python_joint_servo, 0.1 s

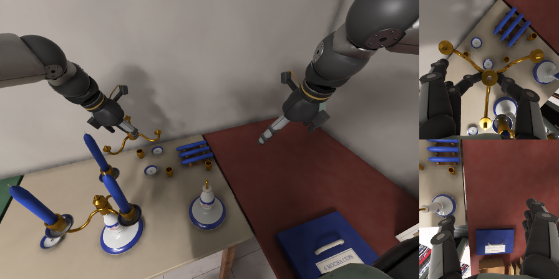R joints 169 62 -139 133 -84 19 -125, 433 -359 310, 33 -10 -94, 6 -99 13, 126, tips 0 -75 145, 23 74 147, 0 74 147, -23 74 147. L joints 121 22 -121 83 -50 26 -163, 671 61 238, 23 -31 -92, -80 -61 0, 23, tips 0 22 144, 23 -79 145, 0 -19 146, -23 -78 145. Torso joints 685. Base. Camera 135 -30 620, 71 -25 -66, -34 -94 0
right.servo_j([2.942, 1.082, -2.422, 2.321, -1.459, 0.332, -2.188])
right.gripper.move(0.126)
right.move_thumb(0.000, -0.075, 0.145)
right.move_index(0.023, 0.074, 0.147)
right.move_middle(0.000, 0.074, 0.147)
right.move_ring(-0.023, 0.074, 0.147)
left.servo_j([2.113, 0.379, -2.109, 1.446, -0.867, 0.460, -2.843])
left.gripper.move(0.023)
left.move_thumb(0.000, 0.022, 0.144)
left.move_index(0.023, -0.079, 0.145)
left.move_middle(0.000, -0.019, 0.146)
left.move_ring(-0.023, -0.078, 0.145)
torso.move(0.685)
base.move(0.000, 0.000, 0.000)

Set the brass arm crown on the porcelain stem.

right.servo_j([2.944, 1.084, -2.422, 2.322, -1.460, 0.332, -2.188])
left.servo_j([2.144, 0.345, -2.061, 1.517, -0.873, 0.451, -2.784])
left.gripper.move(0.008)
left.move_thumb(0.000, 0.006, 0.138)
left.move_middle(0.000, 0.007, 0.134)
